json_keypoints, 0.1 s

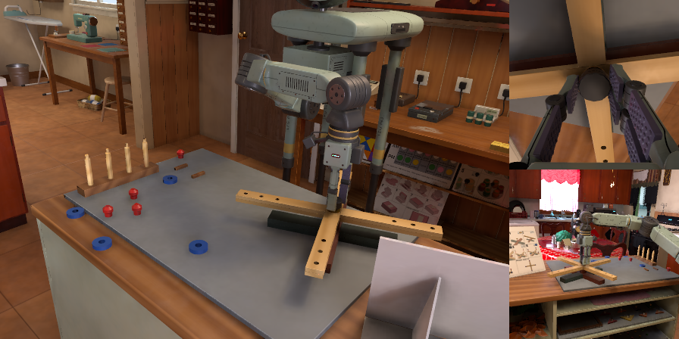R 621 443 109, 0 0 -100, -94 -35 0, 35. Base. Camera 1354 915 556, -64 -65 -41, -72 69 4
{"arm": {"points": [620.7, 442.7, 229.1, 646.5, 452.6, 109.1, 594.9, 433.4, 109.0]}, "base": [0.0, 0.0, 0.000]}

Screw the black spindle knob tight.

{"arm": {"points": [620.7, 442.8, 230.0, 653.0, 452.4, 110.0, 588.4, 434.0, 110.0]}, "base": [0.0, -0.1, 0.000]}
